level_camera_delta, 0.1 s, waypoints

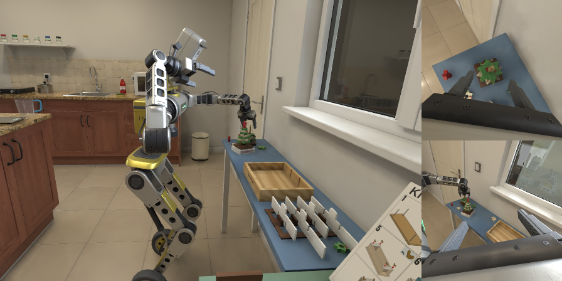R -34 41 1020, 75 29 59, 66 -42 -63, 110. L 267 361 1611, 29 87 41, 82 0 -57, 77. Base. Camera 1276, 1 28 96, 100 -3 0

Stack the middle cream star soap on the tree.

R500500500 L507449420500507500499 B500500500
